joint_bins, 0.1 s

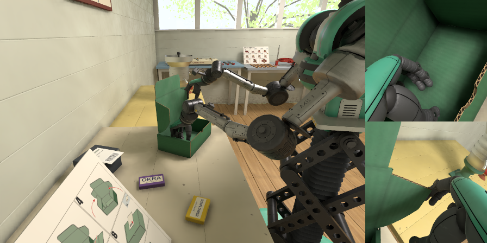R joints 25 13 -23 103 -16 -87 63, 567 -181 150, 26 5 -97, 76 -63 17, 62, tips 15 8 124, 24 85 125, 6 85 125, -10 40 66, -21 39 60. L joints 38 20 -48 81 37 -59 3, 529 37 18, -6 3 -100, -79 61 6, 34, tips 15 -21 124, 23 -68 125, 6 -71 124, -10 -40 66, -22 -39 60. Torso joints 306. Base. Camera 253 805 470, 32 -86 -40, -94 -34 -1

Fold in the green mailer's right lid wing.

129 128 128 128 128 127 129 166 128 128 128 128 128 128 128 128 128 128 128 128 128 128 128 128 128 128 129 128 128 128 115 128 128 128 128 127 128 128 127 128 128 128 128 128 128 128 128 128 128 128
